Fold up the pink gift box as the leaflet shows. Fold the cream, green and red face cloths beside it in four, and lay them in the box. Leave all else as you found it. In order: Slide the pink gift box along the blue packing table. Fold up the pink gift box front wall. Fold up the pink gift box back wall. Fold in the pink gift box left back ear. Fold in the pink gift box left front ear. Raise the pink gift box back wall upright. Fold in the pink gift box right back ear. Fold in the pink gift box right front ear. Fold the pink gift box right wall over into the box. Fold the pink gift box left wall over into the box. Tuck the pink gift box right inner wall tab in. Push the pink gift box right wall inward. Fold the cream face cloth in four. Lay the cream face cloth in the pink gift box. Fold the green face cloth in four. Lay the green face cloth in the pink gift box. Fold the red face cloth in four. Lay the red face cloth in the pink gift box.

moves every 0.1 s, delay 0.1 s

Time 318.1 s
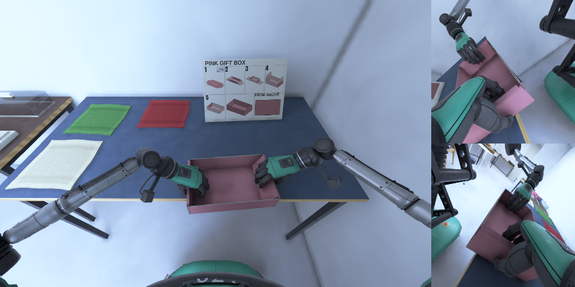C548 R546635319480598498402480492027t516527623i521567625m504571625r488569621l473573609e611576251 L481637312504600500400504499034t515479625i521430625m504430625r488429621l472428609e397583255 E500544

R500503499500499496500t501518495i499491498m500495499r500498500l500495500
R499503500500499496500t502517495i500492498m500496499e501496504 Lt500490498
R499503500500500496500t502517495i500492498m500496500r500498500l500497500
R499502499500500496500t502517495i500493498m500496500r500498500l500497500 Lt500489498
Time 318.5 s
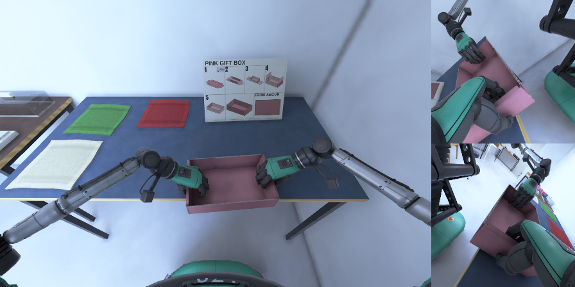C548 R548637319488599499401487491012t515535621i521560623m505564623r488566621l473567609e611574252 L481637312503600500400503499035t515480624i521430625m504430625r488429621l472428609e397583255 E500544

R499502499500500496500t502517494i500493498m500496500r500498500l500497500 Lt501488498
R499502499500500496500t502518494i500492498m500496499r500498500l500497500 Lt501487498
R499502499500500497500t502519493i500491497m500496499r500497499l500497500
R499503499t502519492i499489496l500497500 Lt500487498
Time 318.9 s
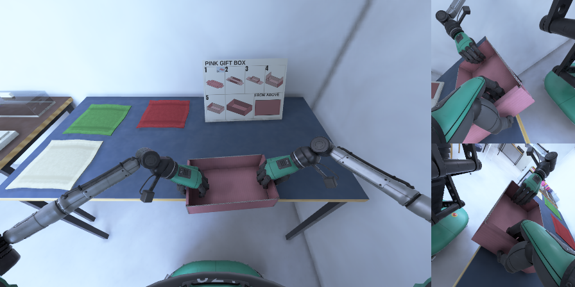C548 R549637319494600499401494492005t515539621i521558623m505560623r488564621l473563609e612573252 L481637312503600500400503499034t515479624i521430625m504430625r488429621l472428609e397583255 E500544

R500503499t503521491i499487495m500495499r500498500l500497500 Lt500487498
Rt503522491i499486495 Lt500486498
Rt503523490i499485494m500495498r500498500
Rt503524489i499484494m500494497r500498499l500498500
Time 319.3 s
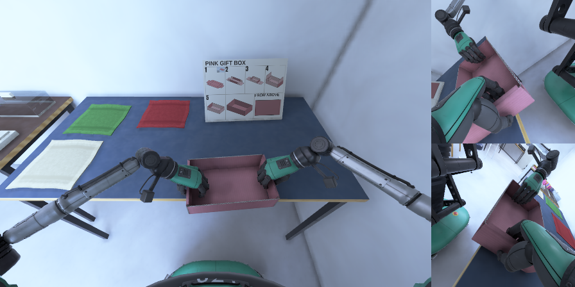C548 R549637319494600499401494492003t515540622i520558624m504559623r488560620l473560609e612573253 L481637312503600500400503499033t515478625i521430625m504430625r488429621l472428609e398583255 E500544

Rr500498500 Lt501486497
Rr500498500
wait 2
L498498500t500486497
L494495500
Rr500498499l500498500 L495482500t500488497
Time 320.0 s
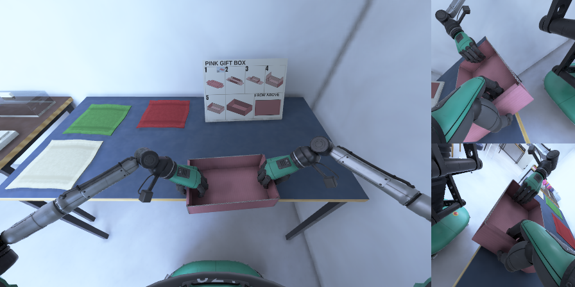C548 R549637319494600499401494492004t515539622i520557624m504559623r488559621l473559609e612573252 L479636312504600500400504499027t515472624i521430625m504430625r488429621l472428609e396582255 E500544

L499469500
L501468502t500495498
L502474503t500498499
L503478503t500500499
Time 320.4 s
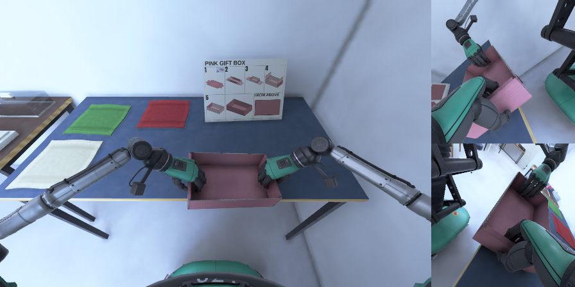C548 R549637319494600499401494492004t515538622i520557624m504558623r488558620l473558609e612573253 L479625313504600500400504500023t515468622i521430625m504430625r488429621l472428609e394579257 E500544

R499504499500500499500 L503480502t500502500
L502487502t500502501
Lt500503501
Lt500503501
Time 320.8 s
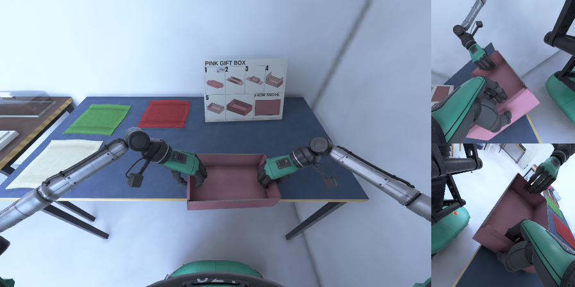C548 R548637319495600499400495492004t515539622i520557624m504558623r488559620l473558609e612573253 L480619313504600500400504500027t515472623i521430625m504430625r488429621l472428609e394578258 E500544

Lt500503501
L503500502i500501501m500503500r500502500l500503500
L514498509500498499500t500501500i500503500m500505500r500505500l500505500
L527497517500497497500i500504500m500505500l500505500
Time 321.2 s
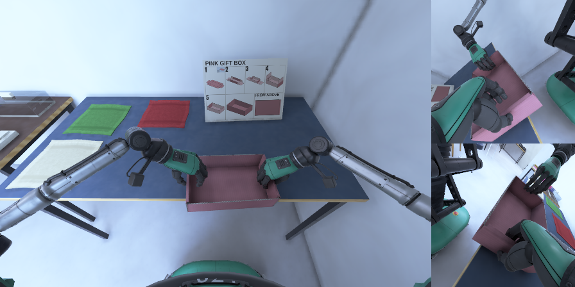C548 R549637319495600499400495492004t515539622i520557624m504558623r488559620l472558609e612573253 L482619315504600500400504499033t515480625i521431625m504432625r488431621l472430609e396579260 E500544

L534496521500497496500t500497500i500505500m500505500r500505500l500505500
L538496522500497495500t500494499i500504500m500505500r500505500l500506500
Ri500487494 L540496521501497494500t501500500i500505500m500505500r500505500l500506500
R495504499t504530486i500489495m500499500 L542497520501497494500t502498501i500505500m500505500r500505500l500506500
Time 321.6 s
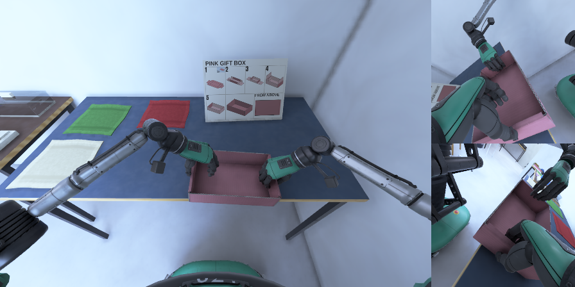C548 R551637320496600500400496492004t516534623i520553623m504554621r488558620l473558609e613572252 L494617324508600500401508493058t513511623i521437625m504439625r488438621l472437609e407582268 E500544

L545498519500497493500t502495502i500505500m500505500r500505500l500506500
L547498519500497492500t504493503i500505500m500505500r500505500l500506500
Rt502535484 L547499518500497492500i500505500m500505500r500505500l500506500
Rt501528487i501482492m500496499l500498500 L537499521501496495500i500505500m500505500r500505500
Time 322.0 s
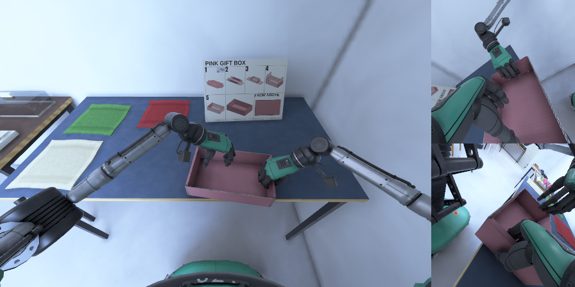C548 R549637319495600499400495492003t518539623i519557624m504556622r488558620l473558609e612573252 L509616331515599501402515490056t514514622i521442626m504444625r488443622l472444610e416583274 E500544

Rt501526488i500480492m500494498 L534499515501498495500i500506500m500505500r500505500
Ri498479491 L533502510501499496500t500494502i500503500m500501500
L533503507501500497500t500484504i499505498m500502499
L534503506501500497500t500495501i500502500m500501500e524497509
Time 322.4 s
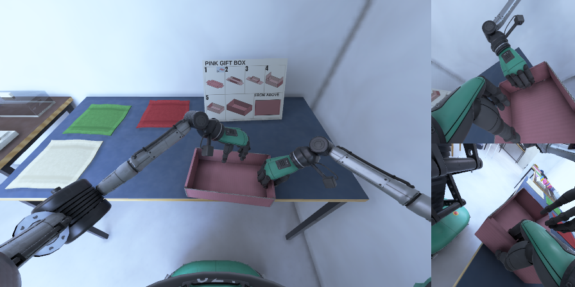C548 R549637319495600500400495492003t519538623i522557624m504555623r488558620l473556609e612573253 L525616338521598502403521488042t515506625i521449625m504449625r488449622l472447610e432584280 E500544

L533503507t500497500
L533502507501499498500
L533503506501500497500t500498499
L531503505
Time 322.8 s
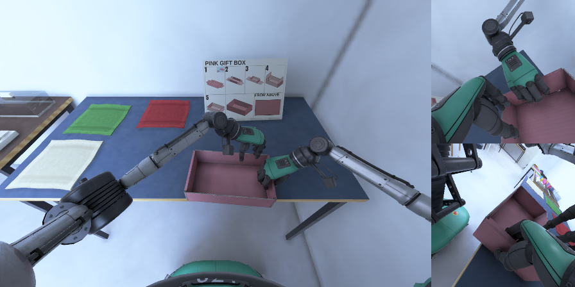C548 R548637319495600500400495492003t520538623i524557624m504555623r488558620l473556609e612573253 L540617340525597502404525488038t515503625i521449626m504450626r488449622l472447610e443582283 E500544

L519501503t500498500
L507500501t500495500
L500500501500499499500
Rt498526488i496479490
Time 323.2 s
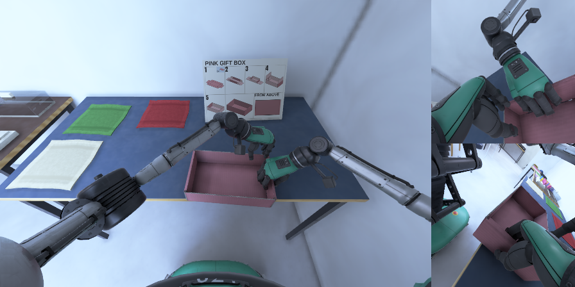C548 R548637319495600500400495492003t520538623i524557624m504555623r488558620l473556609e612573252 L545618341525597502404525488034t515499625i521449626m504450626r488449622l472447610e448581284 E500544

Lt499494500
Lt499489500
L500500500t500484500
Ri502480491m501493497 Lt500483500
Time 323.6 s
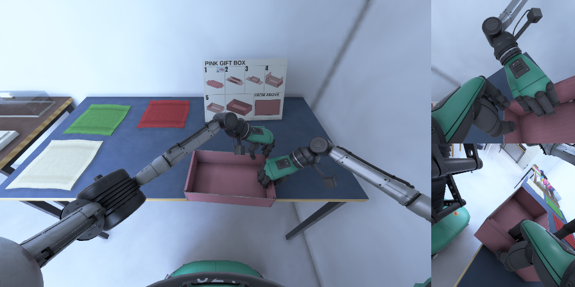C548 R548637319495600499400495492002t517539623i517557624m504555623r488558620l473556609e612573253 L545617341526597503404526488022t515487625i521449626m504450626r488449622l472447610e447581284 E500544

Lt500486500
Lt500488500
Ri497479489 Lt500490500
L503501500500504500500t500491500
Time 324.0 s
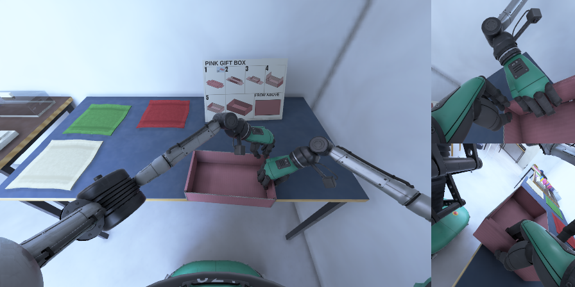C548 R548637319495600499400495492003t519538623i523557624m505555623r488558620l473556609e612573252 L545617341526597502404526488005t515470625i521449626m504450626r488449622l472447610e447581283 E500544

L505503500500509501500t500492500
L507504500500511501500t500492500
L507505500500511501500t500493500e515488508
R501504500 L505505500500508501500t500493498i500503499m500501499e510489507
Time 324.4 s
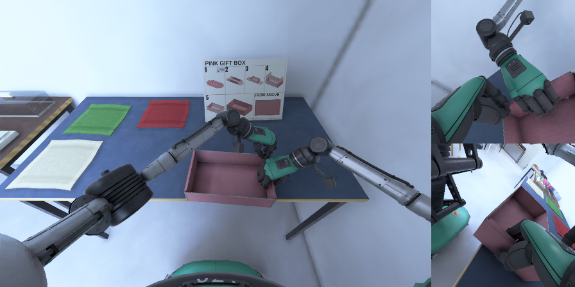C548 R548637319495600499400495492002t519538623i521557624m504555623r488558620l473556609e612573252 L547619341525597499403525502000t515461625i521449626m504450626r488449622l472447610e453578286 E500544

L502505500t501486495i499508497m500503498e503493504
L501505500t502482492i499510495m500504497e499497502
Rt499525489i498479490 L500505501t502485494i499509496m500503498e498498502
R502505500 L500505501t501493498i499505498m500501500e498498502
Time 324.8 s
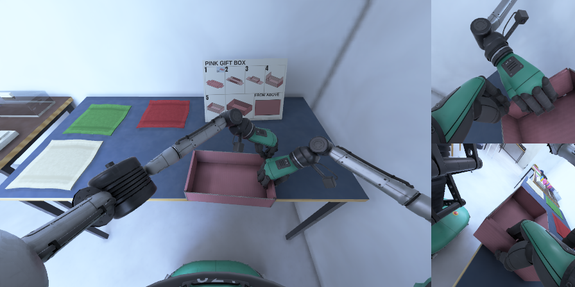C548 R548637319495600499400495492003t519538623i522556624m504555623r488558620l473556609e612573253 L548621341524597498403524505000t514457623i522449625m504451624r488449622l472447610e454575287 E500544

L500505501t501500499i499502499m500500501e498497501
L500506501e499498501
Ri498478489 L500508501t501498499m500501500e499498501
L500509502e499498501
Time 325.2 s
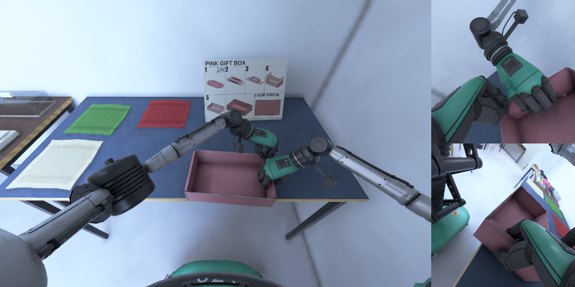C548 R549637319495600500400495492003t519538623i521557624m504555623r488558620l473556609e612573253 L548621341525597498403525505000t514459624i521450625m504451625r488449622l472447610e454574289 E500544

R501506500 L499511502i500501500e500499501
hold
hold
hold
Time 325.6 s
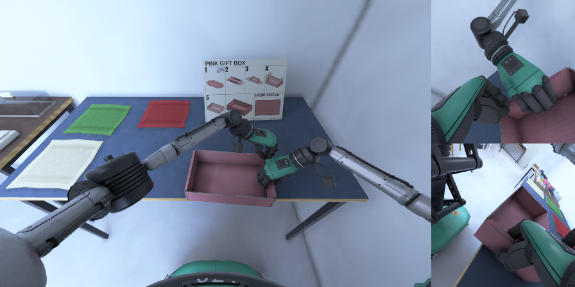C548 R549637319495600500400495492003t518538623i519556624m504555623r488558620l473556609e612573253 L548621341525597498403526505000t514460624i521450625m504451625r488449622l472447610e453573290 E500544

Lt500497499
Rt500520492i501484493m500494497r500500501
Rt499515495i501486494m500495497r500501501 L500511501
Rt498512496i501488495m500496498
R502506501t498511497i500489496m501497498 L500512502
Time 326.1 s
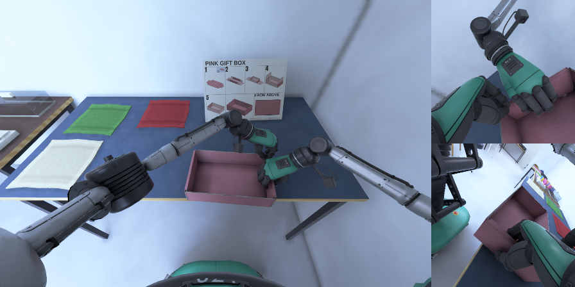C548 R549637319495600500400495492003t518537623i521557624m504555623r488558621l473556609e612573253 L548621341525597498403526505000t514460624i521451625m504451625r488449622l472447610e453573290 E500544

R502506501t498510497 L500512502e500498501
R502506500t498510497i499490496m500498499 L500512502t501497499i500499500e499496501
Rt498509497i499489496 Le500498500
Rm500499499
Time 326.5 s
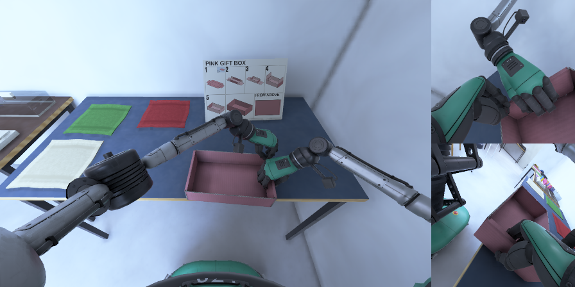C548 R549637319495600500400495492004t517537624i520557624m504555623r488558621l473556609e612574253 L549622341526597498403526505000t514460624i521451625m504451625r488449622l472447610e453572291 E500544

Ri500490496
Rt499509497
Rm500499500
R502505501t499505499i500495498
R501504501t500501500i500499500m500499500 Lt500498499i501499501
R501502501t500499500i500501500m500501500r500501500l500501500
R501500501t500499500i500501500m500502500r500502500l500502500 L500512501
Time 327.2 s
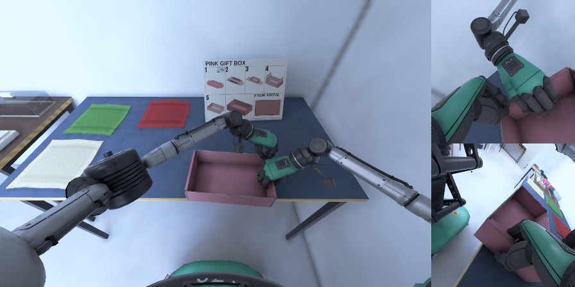C548 R549638319495600500400495492006t517535624i520557624m504555623r488558621l473556609e612574253 L549622341526597498403526505000t514461624i522452625m504451625r488449622l472447610e453572291 E500544

R501499501t500498500i500502500m500503500r500503500l500503500
R501499501t500498500i500502500m500503500r500503500l500503500
R501499501t499492500i500508501m500509501r500508500l500507500
R501499501t499490500i500511501m500511502r500510501l500511500
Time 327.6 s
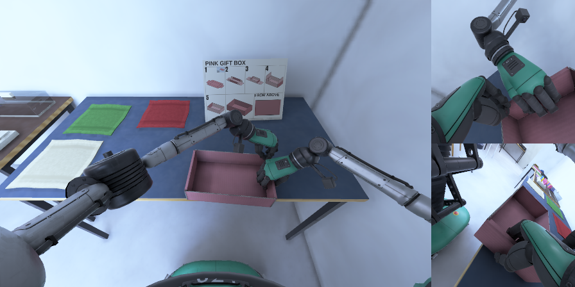C548 R548637319495600499400495492012t517533624i520560624m504559623r488562621l473559609e612573253 L549622341526597498403526505000t514461624i522452625m504451625r488449622l472447610e453572290 E500544

Rt499491500m500510502
R501500502t499495500l500509500
Ri501502500
Rr500501500
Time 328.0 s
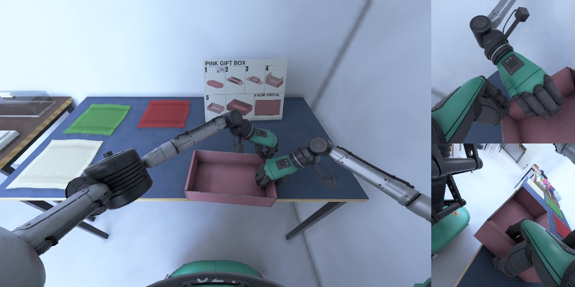C548 R548637319495600499400495492032t516523624i520570625m504570625r488571622l473572609e612573253 L549622341526597498403526505000t514461624i522452625m504451625r488449622l472447610e453572290 E500544

Rm500501500
hold
hold
R501501502
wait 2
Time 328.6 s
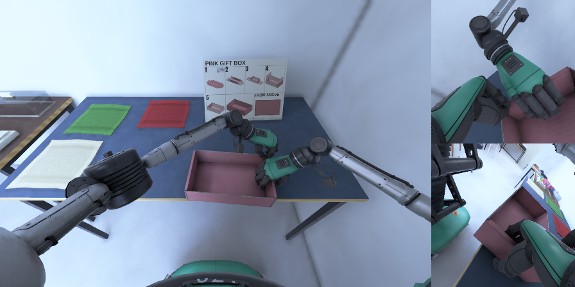C548 R549637319495600499400495492034t515522624i521571625m504571625r488572622l473573609e612573253 L549622341526597498403526505000t514461624i522452625m504451625r488449622l472447610e453572290 E500544

R501501501
hold
L499505500t500502500i501493502m500494501r499495501l499495501
L499497500t500515501i502481503m500483502r500488501l498485501
L500488500t500525501i501470502m500473502r500478500l500479501
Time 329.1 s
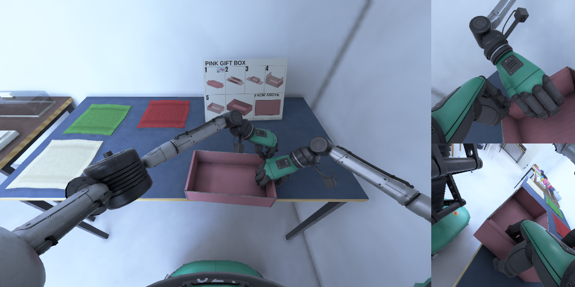C548 R549637319495600499400495492034t515522624i521571625m504571625r488572622l473573609e612573253 L548622341525597498403525505000t514462624i522449626m504448626r487446622l472444610e452572290 E500544

L500480500t501523500i500477500m500481500r500476500l501478499
L486481498501495500500t501513499i498484498m500488498r500484499
L470487497500490500500i498494498m500493498l501492498
L460491496500487500500t500501500e447503495
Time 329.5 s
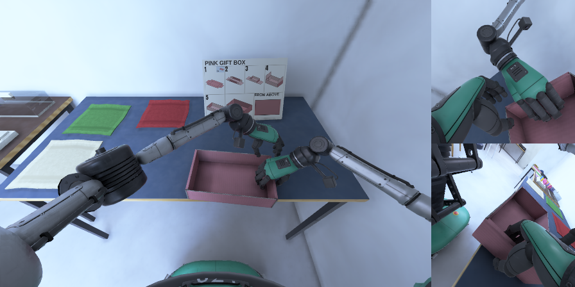C548 R548637319495600499400495492034t515522624i521571625m504571625r488572622l473573609e611573252 L544615341524597500403524500048t515486624i522421626m504424625r487421622l472420610e441571291 E500544

R498500500 L459490496500486500500r500499500l500499500e448499492
L459490495499486500500e451498489
L460491495499487500500t500499500i500501500
L460491495499487500500
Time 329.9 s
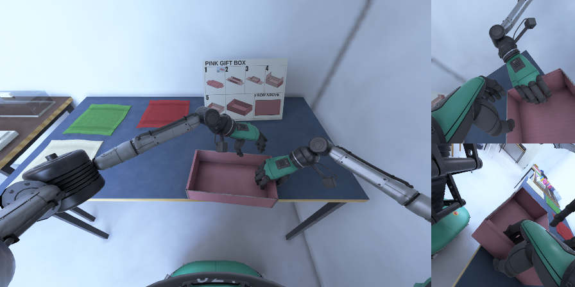C548 R548637319495600499400495492034t515522624i521571625m504571625r488572622l473573609e612573252 L527611339524597505405525480052t514487624i521420625m504420625r487420622l472418609e421571286 E500544

L460490496500487500500
L462492497500486500500
L464496497499486500500
L465497497499486501500
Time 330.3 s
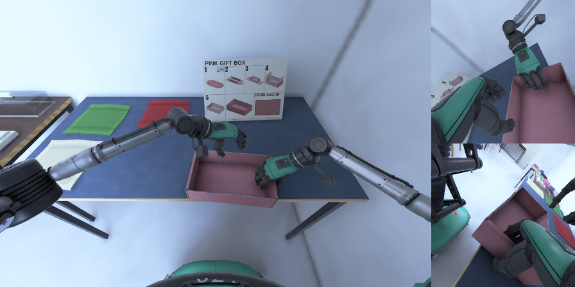C548 R548637319495600499400495492034t515522624i521571625m504571625r488572622l473573609e612573252 L510607338523597510411525461051t515486624i521420625m504420625r487420622l472418609e405569278 E500544

L466497498500486501500
L466497498500486500500
L466498498500485500500
L465498497500485500500
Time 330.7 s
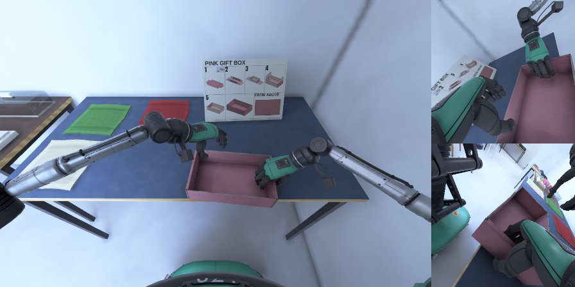C548 R548637319495600499400495492034t515522624i521571625m504571625r488572622l473573609e611573252 L497606337521597513420525446051t515486624i521420625m504420625r487420622l472418609e397568271 E500544

L466497498500486500500
L477498499500491501500
hold
hold
